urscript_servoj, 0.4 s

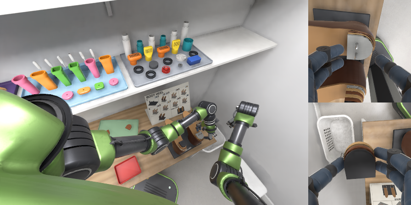R joints 9 20 92 159 78 32, 623 -344 1101, 0 0 -100, -74 67 0, 40, tips 0 -29 145, 12 29 146, -12 29 146. L joints -36 31 65 40 -98 90, 498 -171 1051, 0 0 -100, -66 -75 0, 46, tips 0 32 145, 12 -31 147, -12 -31 147. Torso joints 832. Base. Head 22 54. Camera 103 25 1828, 54 22 -81, 37 -93 0
servoj([0.1510, 0.3413, 1.6114, 2.7698, 1.3558, 0.5529]) # right
rq_move(174) # right
set_thumb([0.000, -0.029, 0.145]) # right
set_index([0.012, 0.029, 0.146]) # right
set_middle([-0.012, 0.029, 0.146]) # right
servoj([-0.6303, 0.5471, 1.1382, 0.7048, -1.7187, 1.5695]) # left
rq_move(161) # left
set_thumb([0.000, 0.032, 0.145]) # left
set_index([0.012, -0.031, 0.147]) # left
set_middle([-0.012, -0.031, 0.147]) # left
set_torso([0.832])
set_base([0.000, 0.000, 0.0000])
set_head([0.3798, 0.9484])

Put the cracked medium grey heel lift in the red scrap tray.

rq_move(203) # right
set_thumb([0.000, -0.014, 0.140]) # right
set_index([0.012, 0.016, 0.143]) # right
set_middle([-0.012, 0.017, 0.143]) # right
servoj([-0.6313, 0.5521, 1.0537, 0.6938, -1.6663, 1.5087]) # left
rq_move(191) # left
set_thumb([0.000, 0.025, 0.146]) # left
set_index([0.012, -0.023, 0.147]) # left
set_middle([-0.012, -0.023, 0.147]) # left
set_base([0.000, 0.000, -0.0002])
set_head([0.3772, 0.9481])
